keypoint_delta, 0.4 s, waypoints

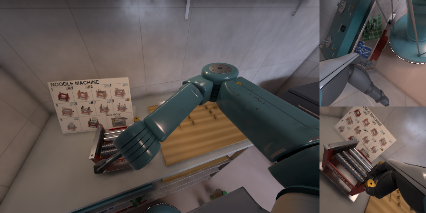R -86 388 195, 0 100 0, -28 0 96, 19, tips 12 30 124, 24 63 125, 6 65 125. L -307 749 -227, -14 89 -44, 6 -43 -90, 96, tips 15 12 123, 21 -106 124, 4 -106 125. Base. Head -17 43. Camera 1358, 0 69 73, 100 0 0

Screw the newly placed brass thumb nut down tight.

R501499500502501491497501509t500494500i500505500m500505500 L500500500t500500500 B500500500
